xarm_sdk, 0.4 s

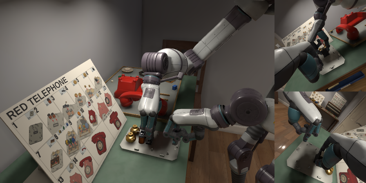R 677 -12 51, 1 5 -100, 63 77 5, 14, tips 24 34 153, 24 82 155, 9 56 79. L 624 79 60, 20 -17 -97, -75 60 -26, 0, tips 29 -54 100, 26 -59 153, 8 -54 93. Base. Camera 924 523 503, -31 -84 -44, -94 34 1
right.set_servo_cartesian([677.1, -11.8, 51.2, 177.2, -1.3, 140.7])
right.set_gripper_position(101)
right.move_thumb(23.5, 34.4, 153.2)
right.move_index(24.1, 82.0, 154.6)
right.move_middle(8.6, 55.8, 79.1)
left.set_servo_cartesian([624.2, 79.4, 60.4, -165.0, -0.4, -128.8])
left.set_gripper_position(0)
left.move_thumb(29.5, -53.6, 100.1)
left.move_index(26.0, -59.0, 153.4)
left.move_middle(8.4, -54.0, 93.3)
base.move(0.0, 0.0, 0.0)

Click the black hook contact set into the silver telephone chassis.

right.set_servo_cartesian([679.1, -11.9, 49.7, 177.4, -0.8, 141.4])
right.set_gripper_position(4)
right.move_thumb(26.6, 64.4, 143.1)
right.move_index(27.9, 54.3, 144.8)
right.move_middle(8.6, 55.0, 79.7)
left.set_servo_cartesian([624.3, 79.5, 60.2, -165.0, -0.4, -128.8])
left.move_thumb(29.6, -55.1, 100.1)
left.move_index(25.5, -59.8, 153.6)
left.move_middle(8.3, -54.0, 93.2)
base.move(0.0, 0.2, 0.0)
